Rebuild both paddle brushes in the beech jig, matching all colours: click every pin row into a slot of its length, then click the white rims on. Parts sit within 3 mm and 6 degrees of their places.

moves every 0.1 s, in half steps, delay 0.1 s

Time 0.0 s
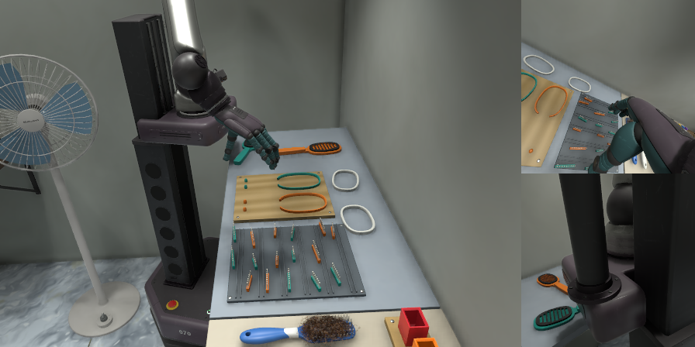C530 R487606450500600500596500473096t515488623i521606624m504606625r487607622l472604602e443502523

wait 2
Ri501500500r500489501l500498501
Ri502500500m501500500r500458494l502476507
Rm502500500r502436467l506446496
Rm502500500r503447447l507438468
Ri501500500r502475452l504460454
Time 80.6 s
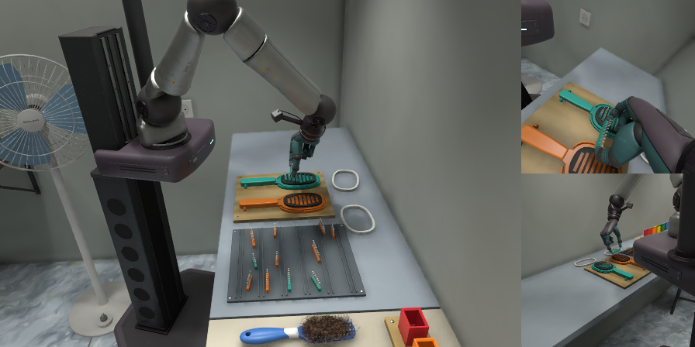C530 R515640497477597491498509600034t515513624i515579625m506544572r490541564l479539558e475525456

R530554568
R511558538
R500550516
R496532503
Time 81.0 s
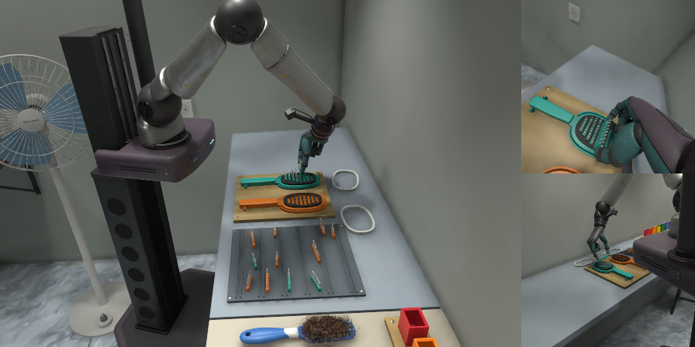C530 R523647513473596489499511599034t515513624i515579625m506544572r490541564l479539558e486532462

hold
hold
hold
hold
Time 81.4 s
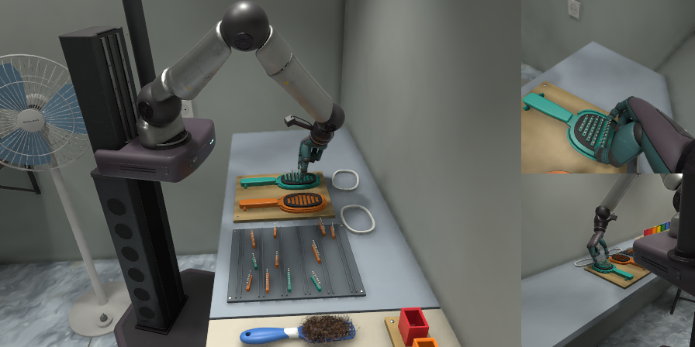C530 R522651514474596490499511599034t515513624i515579625m506544572r490541564l479539558e488535461

hold
hold
R496498498
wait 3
R502502502
R503504506
R505506509
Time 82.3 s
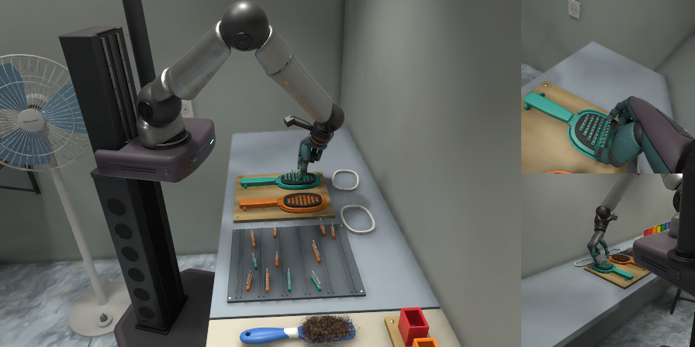C530 R522651514474596490499510599034t515513624i515579625m506544572r490541564l479539558e488535461

R505506507501500496500
R498506502506498485500
R490504497512498471500
R483504492517498460500
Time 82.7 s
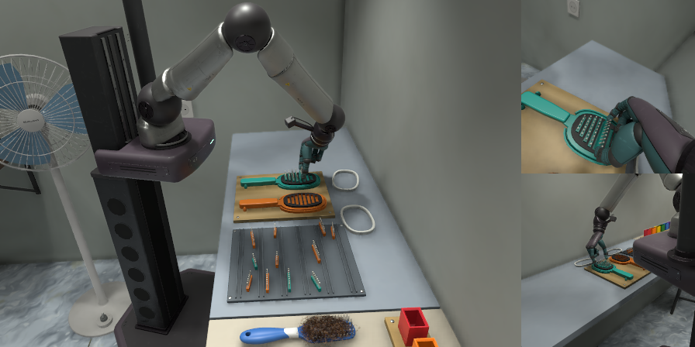C530 R523653515476597490499510600034t515513624i515579625m506544572r490541564l479539558e489536461

R481506491518498458500
R487504492512500469500
R492502497506500483500
hold
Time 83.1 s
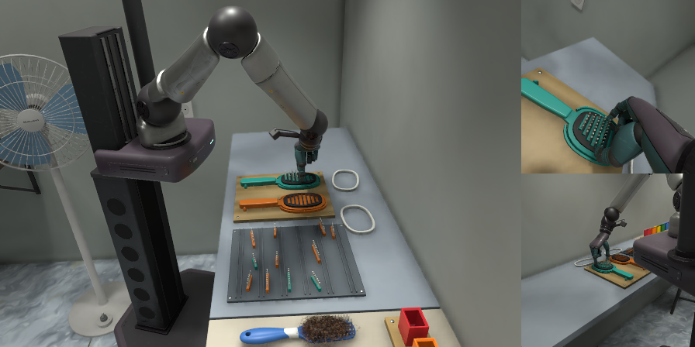C530 R522654514495600498499502600034t515513624i515579625m506544572r490541564l479539558e482536450

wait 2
Rt500503500i500496500
R498500500t500508499i500491499m500500499r500500499l500500499
Rt500513498i501486498m500500497r500500497l500500497
R498502500t501515498i502485498
Rt501516498i502484498m500500497r500500497l501501498
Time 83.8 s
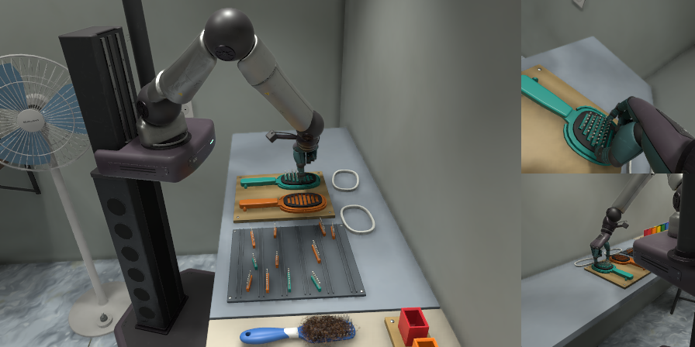C530 R522654514500600500499500600032t515514624i515578625m506544571r490541563l479539557e481537449

R498508500m500500497r500500497l501501498
R498516500m500500497l501501498
R498516498m500500497r499500497l500500498
hold
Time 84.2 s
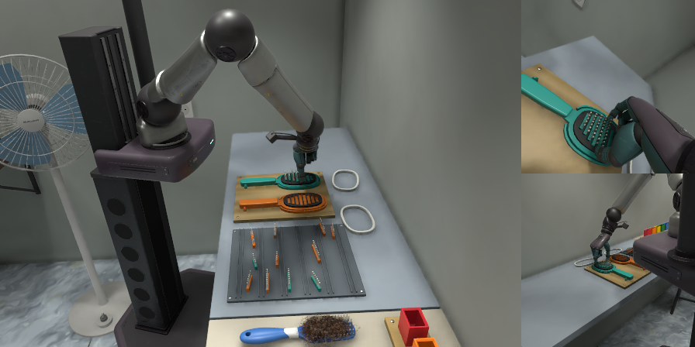C530 R522655514500600500499500600031t515514624i515578625m506544567r491541560l479540554e481537449

R498510498m500500497r500501498l500501498
hold
hold
R498504498t501508499i501492499
R498498498t500501500i500500501m500500501r499499501l500499501
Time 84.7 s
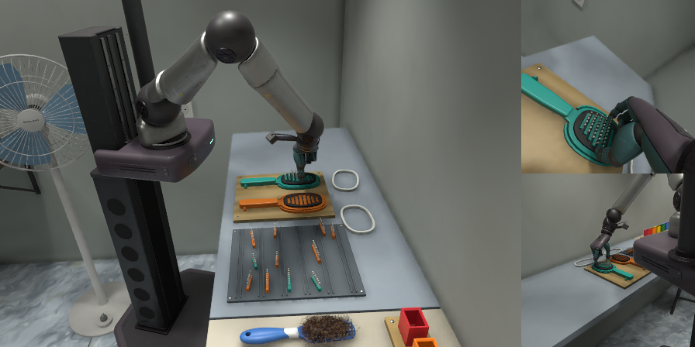C530 R522655514500600500499500600031t515514624i515578625m506544564r490541557l479541552e482538448

R498496498t500498500i500502500
R498490500t500495500i500504500
R498474500t500495500i500504500m500500501
R497452494i500503500
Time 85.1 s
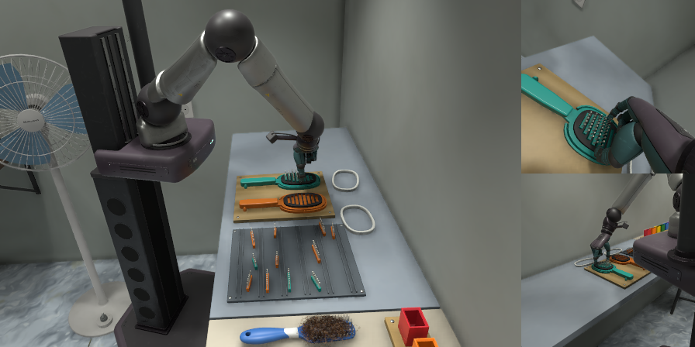C530 R522654514500600500499500600036t515512624i515582626m506544564r490540558l478540552e481537449

R492438467m500500504r500500502l500500502
R487438432t500502500m500500509r500500508l501499507e437454486
R483454399t500507500i500496500r500500507
R481474379500502500500t500504500m500500506r500500506
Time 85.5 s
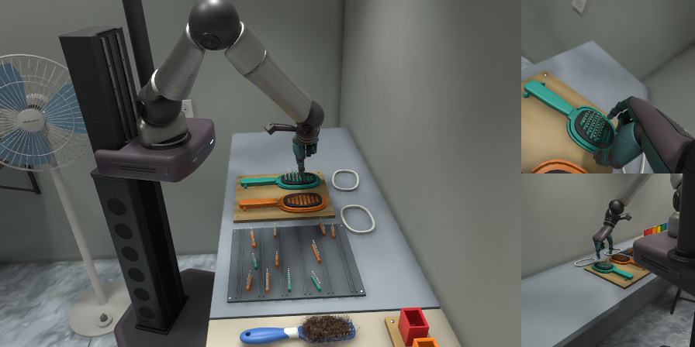C530 R521645508501600500499500600039t515510624i515584626m506543571r490540563l479539557e474531448

R479492368t500505500i500495500m500500502r500500501l500500501
R479500366500502502500t500499500i500499500r500500501
R477502364t500499500
R479502364
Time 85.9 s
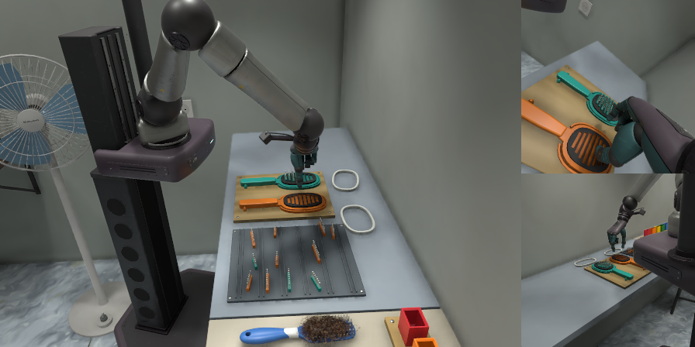C530 R518643486500600500500500600032t515514624i515580626m506543574r490540566l478539559e463529441

R477502366500502500500
R477502366
R477502366
R479502366
